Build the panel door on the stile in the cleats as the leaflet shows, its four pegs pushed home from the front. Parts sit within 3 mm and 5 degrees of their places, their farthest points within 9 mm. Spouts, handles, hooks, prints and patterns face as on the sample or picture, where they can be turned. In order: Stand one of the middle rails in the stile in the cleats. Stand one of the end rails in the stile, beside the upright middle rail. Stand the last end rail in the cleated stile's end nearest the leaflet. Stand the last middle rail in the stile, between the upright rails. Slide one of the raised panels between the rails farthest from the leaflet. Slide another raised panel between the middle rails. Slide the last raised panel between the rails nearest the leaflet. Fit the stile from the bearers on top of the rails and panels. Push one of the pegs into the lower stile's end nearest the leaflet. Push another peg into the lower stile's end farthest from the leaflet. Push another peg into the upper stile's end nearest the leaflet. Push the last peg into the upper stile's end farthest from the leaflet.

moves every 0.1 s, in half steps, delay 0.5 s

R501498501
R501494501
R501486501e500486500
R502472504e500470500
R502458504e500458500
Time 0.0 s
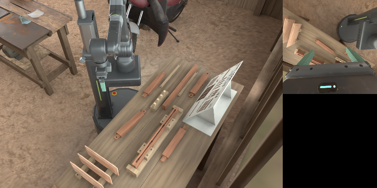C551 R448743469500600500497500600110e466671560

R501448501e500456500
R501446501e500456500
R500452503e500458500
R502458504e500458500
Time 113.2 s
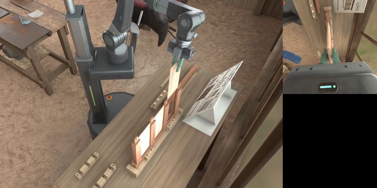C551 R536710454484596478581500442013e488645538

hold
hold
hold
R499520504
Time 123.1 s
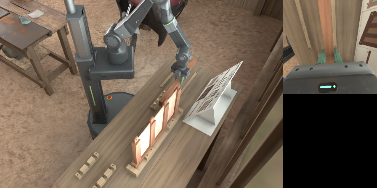C551 R554797517500600500582500442024e518658546

R447426430
R450426427
R451428426
R454430423
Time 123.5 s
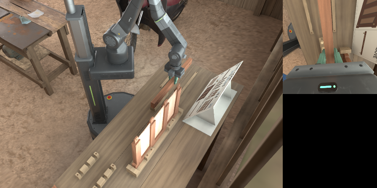C551 R542782502500600500581500442024e502650542

R455432421
R458434418499500501500
R461436415
R465440411
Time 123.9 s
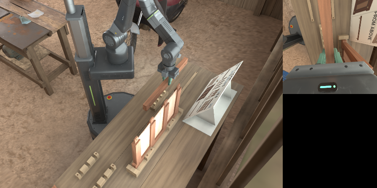C551 R531767487500600500581500442024e490645540

R469444407
R473448405499498501500
R476450402
R477462406497500500500
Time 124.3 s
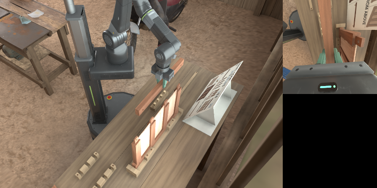C551 R522753469499600500581500442024e483644536

R480476412
R484490431
R490504458497500500500
R495510482
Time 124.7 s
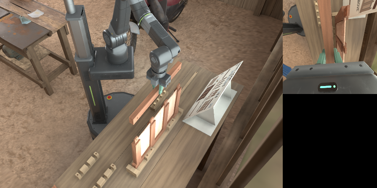C551 R516742448499600500582501443024e483647527

R498508496499500501500
R499504501
hold
hold
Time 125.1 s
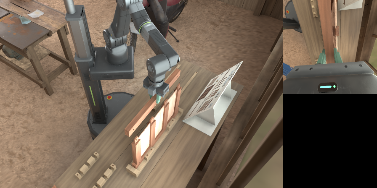C551 R512740433499600499582500442024e484652517

hold
hold
hold
R500496503
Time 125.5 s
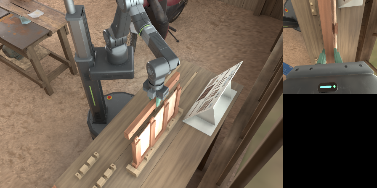C551 R512742432498600498582500442024e485653516

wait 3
R513498495
R525500488
R528504485
R521504489
R510504495
R503504500
R499502501
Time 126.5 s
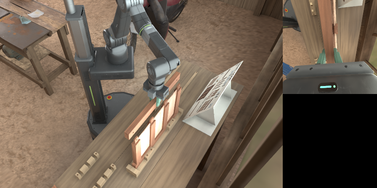C551 R514742431499600498582500442024e486655515

R497502503501500499500
R497500503503500497500
R499500501
R499502501
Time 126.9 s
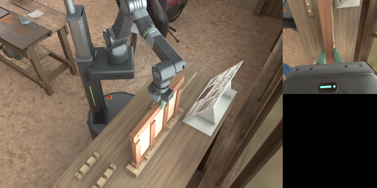C551 R518744428498600498582500442024e488657512

R500502503
R499502504
R497504503
hold
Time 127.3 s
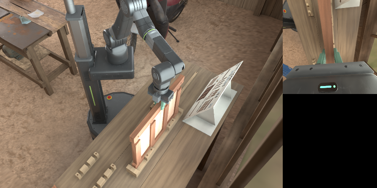C551 R518745428500600500582500442024e488657512

hold
R500502503500500500500
hold
hold
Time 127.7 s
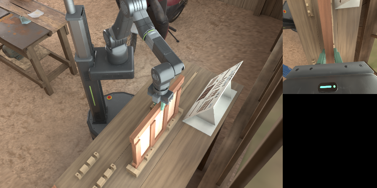C551 R518746428500600500582500442024e488657512

R500504503
R499510501
R499516501
R497522500
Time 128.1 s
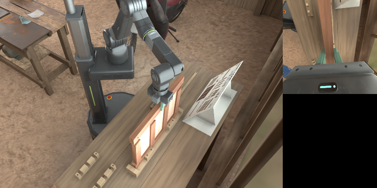C551 R518746428500600499582500442024e488657512

R497524503
R497530503
R502534507
R502532504
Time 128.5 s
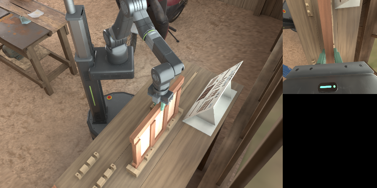C551 R518747429500600499582500442024e489657511

R502528507
hold
R503518508
hold
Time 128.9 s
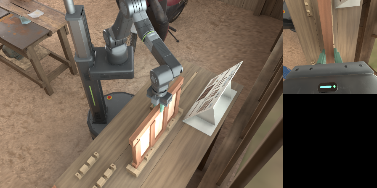C551 R517750428500600499582499442024e489658510

R503516508
R505510510
R505502510
R506498511
R505496510
hold
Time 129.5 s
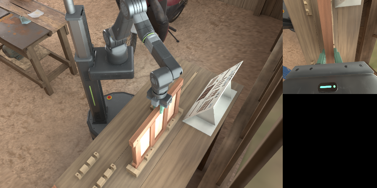C551 R517752428501600499582499442024e489658510

hold
R502502507504500498518
hold
hold
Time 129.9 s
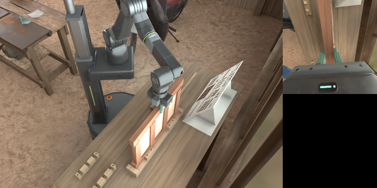C551 R518751428500600498582499442024e489658511

hold
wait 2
R499502501
R500520506
R506538514
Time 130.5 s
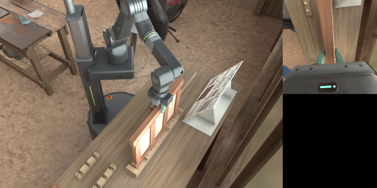C551 R518751429500600500582500442042e489658511

R526534537
R544520565
R553512578
R552514580
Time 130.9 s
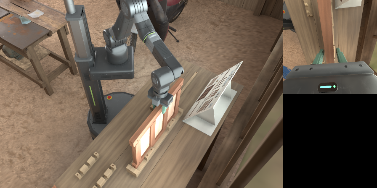C551 R518753429500600500582500442042e489659510

R552514577
R552514577
R549514571
R541514562
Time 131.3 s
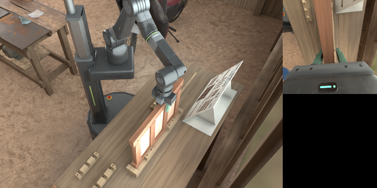C551 R526759441500600500582500442042e493657515

R524520539
R509526517
R499530504500500500500
R500530503
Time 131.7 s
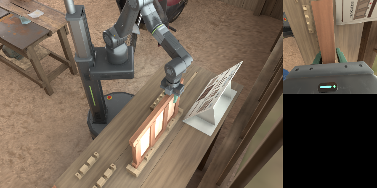C551 R537762456500600500582500442042e497654523

R499530504
R500536506
R500538506
R500536506
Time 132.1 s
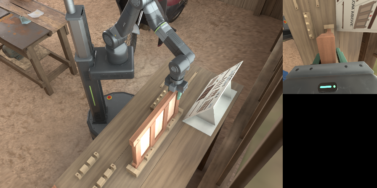C551 R541766461500600499582499442042e499654525

R500522506
R500504506
R500488506
R499472504
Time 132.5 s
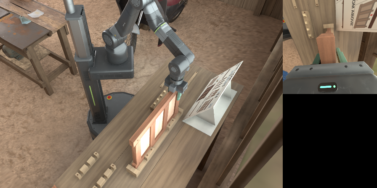C551 R541767461501600499582499442042e500655524

R499468501
R497478500
R497488500
R499490501
